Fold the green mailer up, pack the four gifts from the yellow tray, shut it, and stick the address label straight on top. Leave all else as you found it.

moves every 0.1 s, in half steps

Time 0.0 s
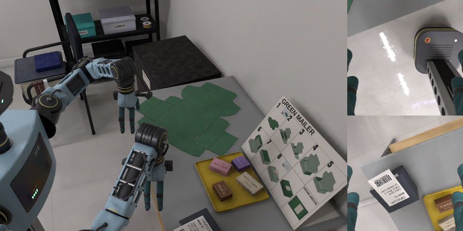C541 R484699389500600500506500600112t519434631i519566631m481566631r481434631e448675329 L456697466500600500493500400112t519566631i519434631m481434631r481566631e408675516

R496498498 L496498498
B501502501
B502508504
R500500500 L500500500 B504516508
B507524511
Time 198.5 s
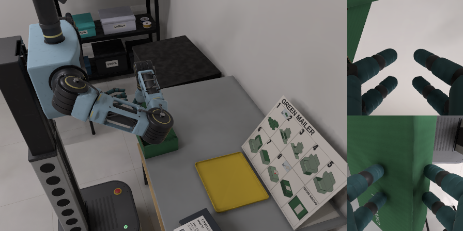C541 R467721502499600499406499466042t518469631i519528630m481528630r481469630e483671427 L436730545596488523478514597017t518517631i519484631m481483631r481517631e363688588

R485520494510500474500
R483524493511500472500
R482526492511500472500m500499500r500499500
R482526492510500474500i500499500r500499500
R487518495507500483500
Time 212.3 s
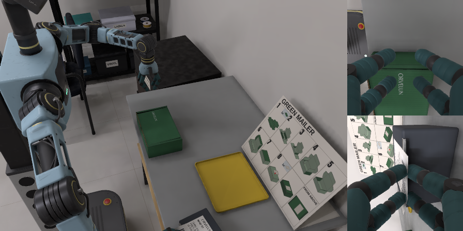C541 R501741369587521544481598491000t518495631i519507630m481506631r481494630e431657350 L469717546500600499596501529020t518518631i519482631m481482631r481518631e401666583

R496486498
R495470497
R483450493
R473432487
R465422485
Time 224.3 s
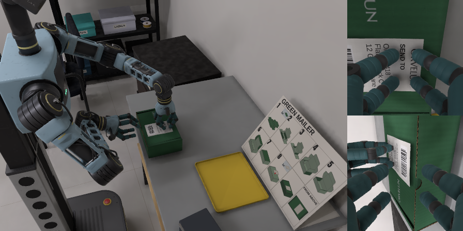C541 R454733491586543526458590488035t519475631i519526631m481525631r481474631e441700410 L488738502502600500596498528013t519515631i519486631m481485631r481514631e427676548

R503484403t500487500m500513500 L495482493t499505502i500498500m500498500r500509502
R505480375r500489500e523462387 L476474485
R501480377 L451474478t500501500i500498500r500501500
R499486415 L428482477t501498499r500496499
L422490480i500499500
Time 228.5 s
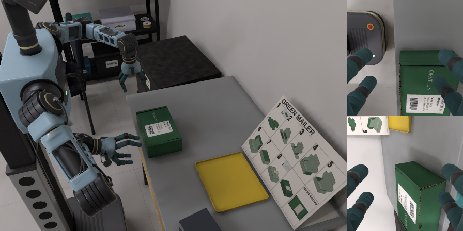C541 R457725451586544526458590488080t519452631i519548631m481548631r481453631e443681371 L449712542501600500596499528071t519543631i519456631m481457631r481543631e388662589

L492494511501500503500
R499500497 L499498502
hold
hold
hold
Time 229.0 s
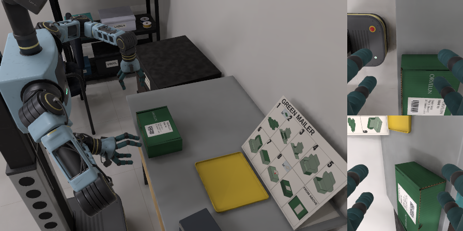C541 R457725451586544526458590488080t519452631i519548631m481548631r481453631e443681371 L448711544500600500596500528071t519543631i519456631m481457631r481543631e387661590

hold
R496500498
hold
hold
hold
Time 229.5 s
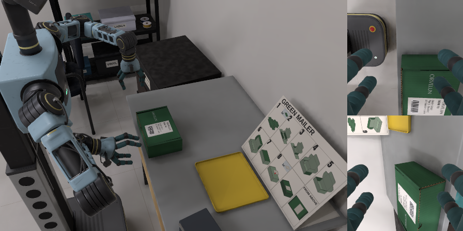C541 R457725451586544526458590488080t519452631i519548631m481548631r481453631e443681371 L448711544500600500596500528071t519543631i519456631m481457631r481543631e387661590

hold
hold
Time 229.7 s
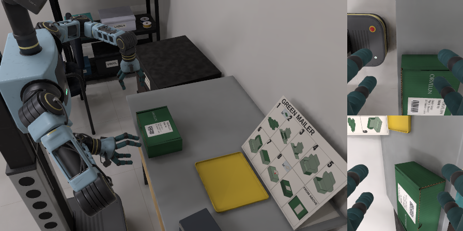C541 R457725451586544526458590488080t519452631i519548631m481548631r481453631e443681371 L448711544500600500596500528071t519543631i519456631m481457631r481543631e387661590

R498498499
done
